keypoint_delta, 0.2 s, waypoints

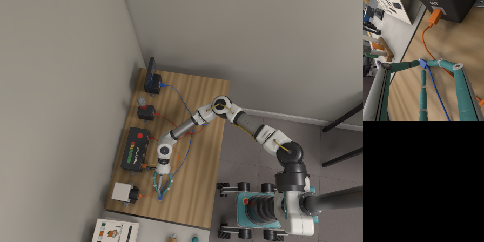R -175 1591 124, -14 68 -73, 13 74 66, 22, tips 0 -18 199, 15 9 199, -15 9 199. Camera 1619, -3 95 32, 100 4 0

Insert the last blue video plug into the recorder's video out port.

R499512497500497496501504502t500500500i500500500m500500500
